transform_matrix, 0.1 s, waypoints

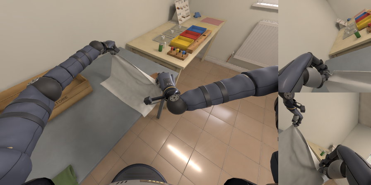R 547 -104 188, 62 5 -79, 78 7 62, 0, tips 15 40 125, 23 51 126, 3 50 126, -12 47 122, -27 49 109. L 841 175 190, 43 -8 -90, -88 16 -44, 0, tips 16 -45 122, 22 -55 125, 4 -55 124, -13 -51 122, -28 -53 110. Base. Head 0 50. Camera 127 0 605, 64 0 -77, 0 -100 0
right matrix: -0.084 0.783 0.616 0.547 0.996 0.066 0.052 -0.104 0.001 0.618 -0.786 0.188; gripper: 0.000; thumb: 0.015 0.040 0.125; index: 0.023 0.051 0.126; middle: 0.003 0.050 0.126; ring: -0.012 0.047 0.122; little: -0.027 0.049 0.109
left matrix: -0.183 -0.884 0.429 0.841 -0.983 0.164 -0.082 0.175 0.002 -0.437 -0.899 0.190; gripper: 0.000; thumb: 0.016 -0.045 0.122; index: 0.022 -0.055 0.125; middle: 0.004 -0.055 0.124; ring: -0.013 -0.051 0.122; little: -0.028 -0.053 0.110
base: 0.000 0.000 0.000
head: 0.001 0.873

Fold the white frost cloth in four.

right matrix: -0.082 0.783 0.617 0.556 0.997 0.064 0.051 -0.112 0.000 0.619 -0.786 0.155; thumb: 0.017 0.060 0.117; index: 0.020 0.039 0.121; middle: 0.005 0.045 0.123; ring: -0.012 0.048 0.122
left matrix: -0.181 -0.883 0.433 0.849 -0.983 0.162 -0.081 0.170 0.001 -0.440 -0.898 0.157; gripper: 0.001; thumb: 0.017 -0.054 0.118; index: 0.021 -0.046 0.122; middle: 0.005 -0.053 0.124; ring: -0.013 -0.052 0.122
base: 0.000 0.000 0.001
head: 0.001 0.877
